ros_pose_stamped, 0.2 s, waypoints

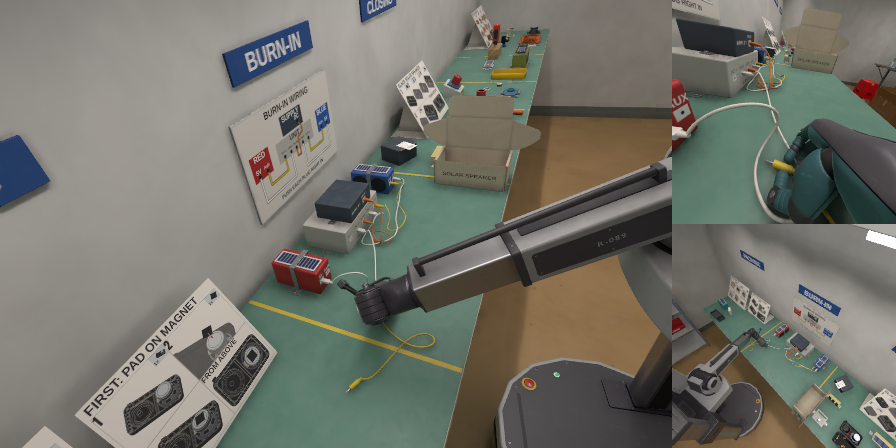R 689 -5 -4, 43 -22 -88, -45 -89 0, 0, tips 18 33 103, 19 62 104, 7 36 86, -8 31 77, -18 32 70. Base. Camera 494 674 785, 29 -76 -58, -96 -25 -15
pose: {position: {x: 0.6888, y: -0.0045, z: -0.0041}, orientation: {x: 0.942, y: -0.225, z: 0.242, w: 0.056}}
gripper: {position: 0.0005}
thumb: {thumb_x: 0.0182, thumb_y: 0.0334, thumb_z: 0.1034}
index: {index_x: 0.0185, index_y: 0.0620, index_z: 0.1038}
middle: {middle_x: 0.0066, middle_y: 0.0357, middle_z: 0.0861}
ring: {ring_x: -0.0083, ring_y: 0.0310, ring_z: 0.0774}
little: {little_x: -0.0184, little_y: 0.0324, little_z: 0.0696}
base: {forward: 0.0000, left: 0.0000, turn_left: 0.000}

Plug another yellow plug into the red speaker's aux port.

pose: {position: {x: 0.6887, y: -0.0042, z: -0.0068}, orientation: {x: 0.942, y: -0.225, z: 0.241, w: 0.056}}
gripper: {position: 0.0000}
thumb: {thumb_x: 0.0170, thumb_y: 0.0372, thumb_z: 0.1040}
index: {index_x: 0.0185, index_y: 0.0581, index_z: 0.1037}
middle: {middle_x: 0.0066, middle_y: 0.0363, middle_z: 0.0872}
ring: {ring_x: -0.0083, ring_y: 0.0312, ring_z: 0.0777}
little: {little_x: -0.0183, little_y: 0.0329, little_z: 0.0708}
base: {forward: -0.0001, left: 0.0001, turn_left: 0.000}
